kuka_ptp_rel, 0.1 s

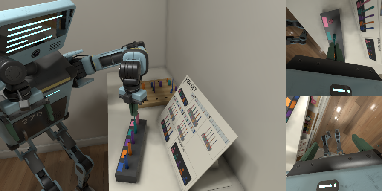R joints 150 34 -80 121 -56 99 -88, 347 -115 1065, 0 0 -100, 0 -100 0, 110. L joints 138 48 -92 108 -76 96 -25, 489 230 967, 0 0 -100, 100 9 0, 4. Torso joints 334. Base. Camera 952 -259 1489, -54 65 -54, 79 62 -4

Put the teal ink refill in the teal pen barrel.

L: PTP_REL {A1 -0.81, A2 0.13, A3 -0.49, A4 0.46, A5 -0.88, A6 -0.92, A7 0.17}
L: GRIP(0.0)
